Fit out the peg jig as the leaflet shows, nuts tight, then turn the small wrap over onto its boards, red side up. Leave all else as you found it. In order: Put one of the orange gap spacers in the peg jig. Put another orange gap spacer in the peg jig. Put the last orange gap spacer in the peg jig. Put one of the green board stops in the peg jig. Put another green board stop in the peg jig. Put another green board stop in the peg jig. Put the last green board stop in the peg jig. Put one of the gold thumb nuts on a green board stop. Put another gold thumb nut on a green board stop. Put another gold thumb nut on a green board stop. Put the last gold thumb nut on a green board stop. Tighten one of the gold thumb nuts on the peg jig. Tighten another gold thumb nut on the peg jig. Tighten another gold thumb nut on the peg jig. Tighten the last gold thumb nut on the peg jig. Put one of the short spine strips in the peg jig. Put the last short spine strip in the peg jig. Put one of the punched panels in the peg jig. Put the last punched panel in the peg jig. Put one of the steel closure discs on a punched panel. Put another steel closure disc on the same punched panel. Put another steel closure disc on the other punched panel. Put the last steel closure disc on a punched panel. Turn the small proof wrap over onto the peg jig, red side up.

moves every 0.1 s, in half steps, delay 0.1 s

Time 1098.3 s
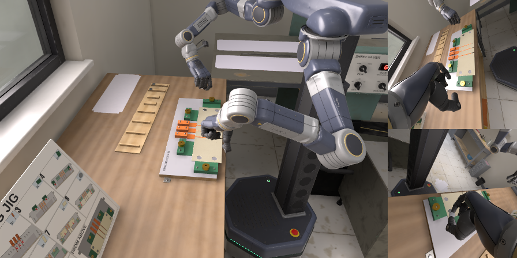C537 R513669544500600500566501425004t518532607i519559608m507544566r490542559l479541554e532593622 L521648423500600500541500409025t516481607i516426608m506456574r490460566l479461559e597629395

R563526445500472500500
R550546458500480500500
R528552476498490500500e478530472
R508546495
R502532502
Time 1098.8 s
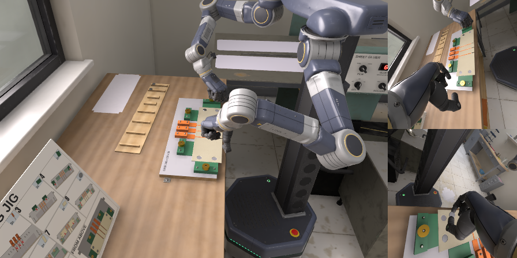C537 R528678530500600500582500442004t518532607i519559608m507544566r490542559l479541554e522599612 L521648423500600500541500409025t516481607i516426608m506456574r490460566l479461559e597629395

R502518502
R500512502
R500512502
R502512500
R502510500
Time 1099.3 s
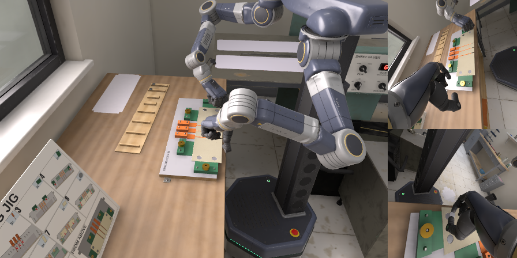C537 R528685531500600499582500442004t518532607i519559608m507544566r490542559l479541554e522603611 L521648423500600500541500409025t516481607i516426608m506456574r490460566l479461559e598629395

R502506502
hold
hold
hold
R502504500
R502510500
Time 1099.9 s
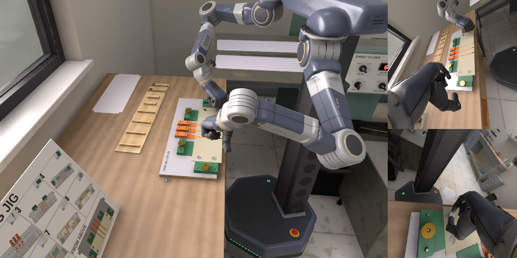C537 R528686531500600500582500442004t518532607i519559608m507544566r490542559l479541554e522604611 L521648423500600500541500409025t516481607i516426608m506456574r490460566l479461559e598629395

R502512500
R502510502
hold
hold
R502500500
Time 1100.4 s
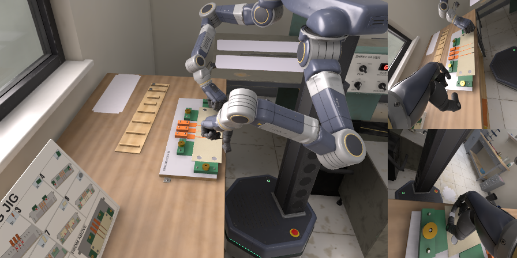C537 R528689531500600500582500442004t518532607i519559608m507544566r490542559l479541554e522606610 L521648423500600500541500409025t516481607i516426608m506456574r490460566l479461559e598629395

hold
Rt500502498i500497499
Rt500501499i500499500
Rt500499500i500501500
Rt500497501i500502500
Rt500496501i500503500
Rt500495500i500504500
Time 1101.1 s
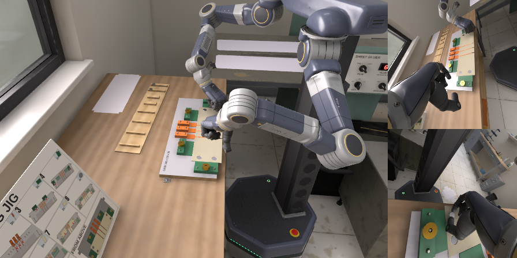C537 R528689531500600500582500442007t518531607i519560608m507544566r490542559l479541554e522606610 L521648423500600500541500409025t516481607i516426608m506456574r490460566l479461559e598629395

Rt499492500i499508500m500499504r500500502l500499502
Rt499493499m500499505r500500503l500499504
Rt499498499m500500506r500500504
Rt500502499m500500504l501499504
R502496500l500500502
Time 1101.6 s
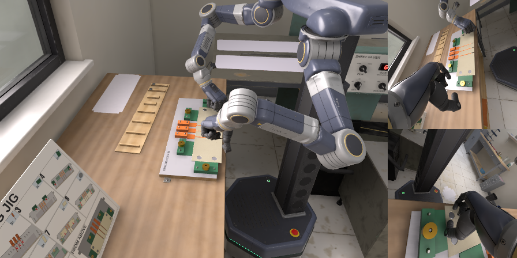C537 R528689531500600500582500442018t517523607i518568608m507544572r490542562l478540557e522606610 L521648423500600500541500409025t516481607i516426608m506456574r490460566l479461559e598629395

R502482502i499500500r499500502
R500468500m500500501l500500501e494478500
R495468486
R492474469r500499501
R493482465
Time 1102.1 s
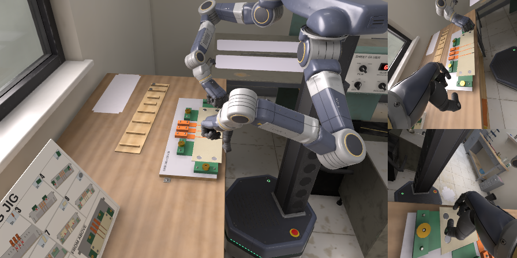C537 R527682527500600499582500442016t517525606i517569608m507544574r490541565l478539560e519602608 L521648423500600500541500409025t516481607i516426608m506456574r490460566l479461559e598629395

R494488469
R497494482r500499501
hold
hold
hold
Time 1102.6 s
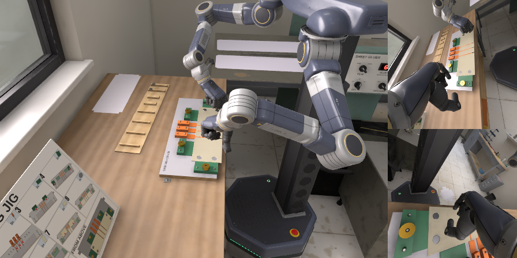C537 R526681523500600500582500442016t517525606i517569608m507544574r490540566l478539560e517602605 L521648423500600500541500409025t516481607i516426608m506456574r490460566l479461559e598629395

R499510518498494496500
R495520536495490494500
R495526536495492494500e517516515
R500528528497494494500e509514507
R501522516
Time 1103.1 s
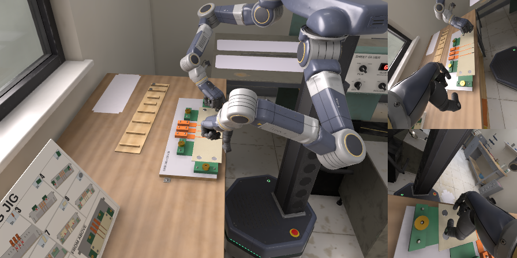C537 R525685529505600496585494447016t517525606i517569608m507544574r490540566l478539560e520605608 L521648423500600500541500409025t516481607i516426608m506456574r490460566l479461559e598629395

R502516504
R504510498
R508504499
R510500499
R510498497
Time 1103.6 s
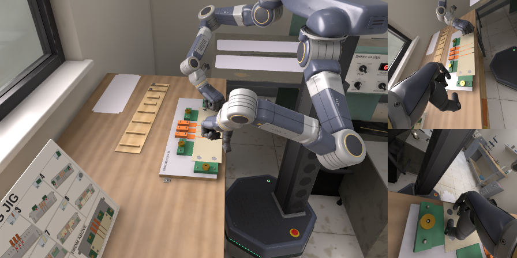C537 R526689530506600496585493448016t517525606i517569608m507544574r490540566l478539560e521608608 L521648423500600500541500409025t516481607i516426608m506456574r490460566l479461559e597629395

R510498497
R512500497
R512500497
R510498499
hold
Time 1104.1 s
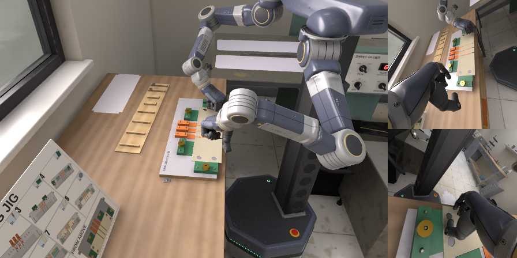C537 R529689528505600496585493448016t517525606i517569608m507544574r490540566l478539560e521608608 L521648423500600500541500409025t516481607i516426608m506456574r490460566l479461559e597629395

R504494502
R500486504502500502500
R496476506503500506500e494474502
R495470494503500508500e485470491
R494470477503500508500
